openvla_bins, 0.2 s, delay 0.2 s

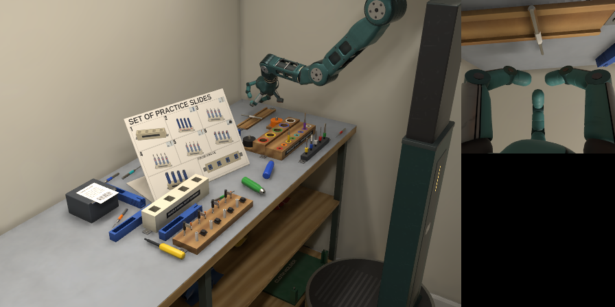R 94 -234 2258, -53 53 66, -82 -11 -57, 23, tips 0 -20 137, 17 10 137, -17 10 137. Base. Camera 922, -2 -89 -46

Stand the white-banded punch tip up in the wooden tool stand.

129 130 128 127 125 125 40 128 128 128 128 128 128 128 128 128 128 128 128
